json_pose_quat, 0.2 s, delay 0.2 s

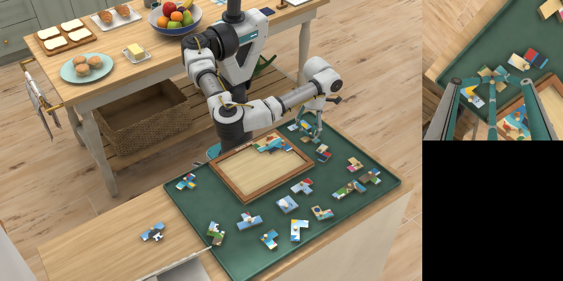R 438 50 26, 0 0 -100, 29 -96 0, 6, tips 0 -10 199, 8 5 199, -9 5 199. Base. Camera 1322 -860 1193, -64 35 -69, 53 84 -7
{"arm": {"position": [0.438, 0.050, 0.026], "rotation": [0.001, -0.989, -0.146, 0.000], "gripper": 0.006, "thumb": [0.000, -0.010, 0.199], "index": [0.008, 0.005, 0.199], "middle": [-0.009, 0.005, 0.199]}, "base": [0.000, 0.000, 0.000]}

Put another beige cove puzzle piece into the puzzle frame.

{"arm": {"position": [0.435, 0.039, 0.064], "gripper": 0.000, "thumb": [0.000, 0.004, 0.194], "index": [-0.008, -0.005, 0.191], "middle": [0.008, -0.005, 0.191]}}
